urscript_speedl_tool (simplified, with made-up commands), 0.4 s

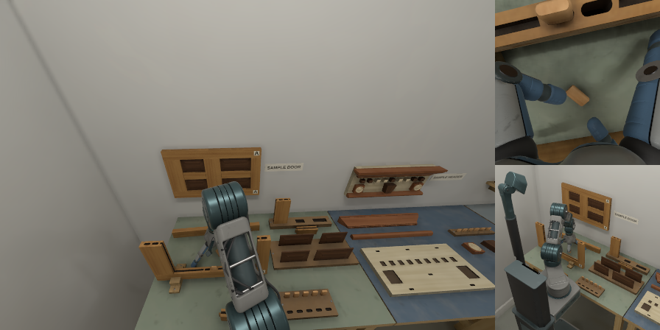R -138 765 467, 0 100 -1, -61 1 80, 47, tips 0 -33 128, 124 0 138, 0 33 128, -124 0 138. Base. Camera 785, 0 52 86, 100 0 0

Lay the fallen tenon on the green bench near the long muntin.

speedl(in_tool([0.002, -0.002, 0.067, 0.00, 0.00, 0.00]), a=5)
rq_move(181)
set_thumb([0.000, 0.000, 0.000])
set_index([0.000, 0.000, 0.000])
set_middle([0.000, 0.000, 0.000])
set_ring([0.000, 0.000, 0.000])
set_base([0.000, 0.000, 0.000])
